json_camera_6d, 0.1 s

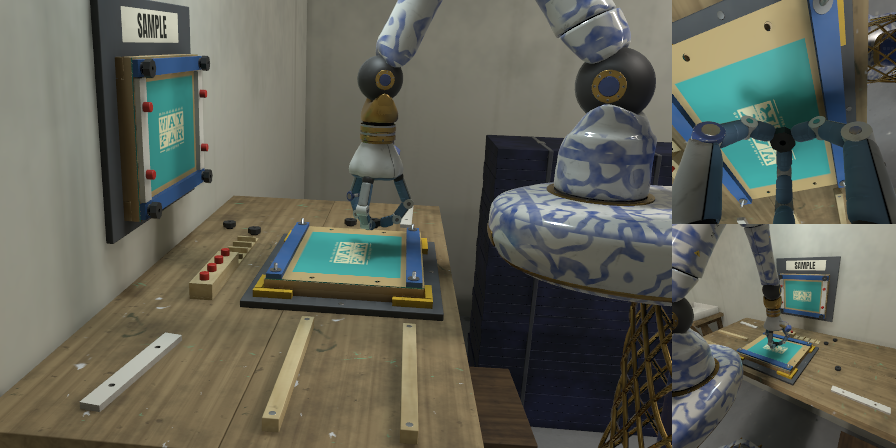R 65 5 1137, -3 96 27, 60 23 -77, 20, tips 0 -19 132, 15 9 132, -15 9 132. Base. Camera 384, 3 -96 -27
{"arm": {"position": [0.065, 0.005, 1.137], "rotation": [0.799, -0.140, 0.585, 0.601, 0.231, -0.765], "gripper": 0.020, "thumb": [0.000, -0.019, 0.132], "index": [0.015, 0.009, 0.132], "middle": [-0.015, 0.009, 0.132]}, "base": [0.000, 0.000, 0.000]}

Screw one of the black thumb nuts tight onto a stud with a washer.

{"arm": {"position": [0.077, 0.015, 1.100], "rotation": [0.500, -0.211, 0.840, 0.865, 0.155, -0.477], "gripper": 0.006, "thumb": [0.000, -0.013, 0.128], "index": [0.008, 0.004, 0.127], "middle": [-0.008, 0.003, 0.126]}, "base": [0.000, 0.000, 0.000]}
